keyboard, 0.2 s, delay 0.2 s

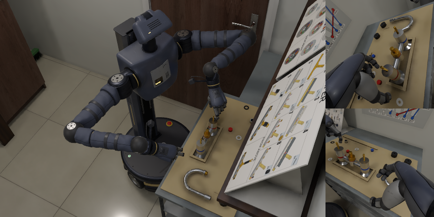R -48 1414 899, 16 87 47, 95 0 -32, 52, tips 15 13 124, 24 81 125, 6 80 125, -10 40 66, -21 40 59. L 163 1421 1119, 1 100 0, -27 1 96, 47, tips 15 -3 124, 15 -88 122, 6 -44 75, -10 -40 66, -21 -40 60. Base. Camera 1556, -5 77 63, 100 7 0

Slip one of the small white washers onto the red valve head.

L> d2 f5 w10 q3 x22 thumb 1 -7 -5 index 0 2 0
